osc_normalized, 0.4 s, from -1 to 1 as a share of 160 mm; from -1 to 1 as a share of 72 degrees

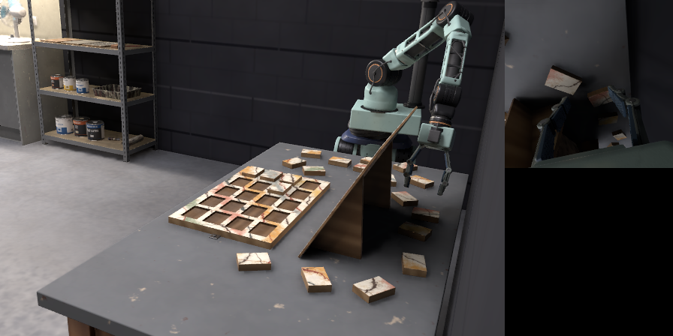R 596 185 73, 37 -11 -92, 24 97 -2, 87. Base. Camera 2089 94 599, -90 -27 -33, -30 95 4

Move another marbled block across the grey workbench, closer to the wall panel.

[0.399, 0.072, -0.077, -0.006, -0.031, 0.100, -0.26, 0.000, 0.000, 0.000]
